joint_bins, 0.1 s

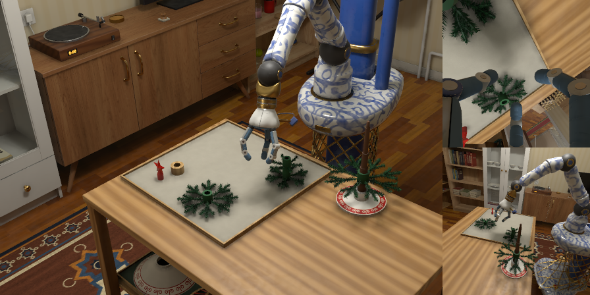R joints 9 31 9 96 3 30 -13, 636 18 145, 41 7 -91, 90 15 41, 56, tips 0 -36 146, 31 18 146, -31 18 146. Torso joints 462. Base. Camera 1951 726 1123, -71 -46 -53, -51 86 -5

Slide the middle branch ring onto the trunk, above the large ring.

135 137 129 116 129 130 122 101 128 128 128 128 128 128 128 128 128 128 128 128 128
